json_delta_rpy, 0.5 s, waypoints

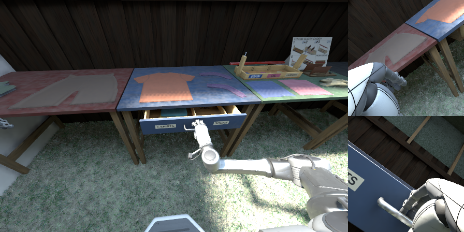R 602 -178 709, 76 1 -65, 65 -1 76, 33, tips 14 26 134, 25 75 135, 7 75 135, -11 75 131. L 398 545 960, 0 0 -100, -100 0 0, 104, tips 9 10 133, 25 -112 135, 7 -113 135, -11 -113 131. Base. Head -5 42. Camera 136 -6 1252, 74 -7 -67, -9 -100 0

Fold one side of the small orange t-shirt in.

{"right": {"position": {"x": -17.1, "y": 0.1, "z": 14.2}, "grip": 0.37, "thumb": {"thumb_x": 0.0, "thumb_y": -2.1, "thumb_z": -0.2}, "index": {"index_x": 0.0, "index_y": 3.7, "index_z": 0.0}, "middle": {"middle_x": 0.0, "middle_y": 2.6, "middle_z": 0.1}, "ring": {"ring_x": 0.0, "ring_y": 3.6, "ring_z": 0.3}}, "left": {"position": {"x": 0.0, "y": -0.2, "z": 0.4}, "rotation": {"roll": 0.1, "pitch": -0.1, "yaw": 0.0}}, "base": {"forward": -0.2, "left": 0.1, "turn_left": 0.0}}
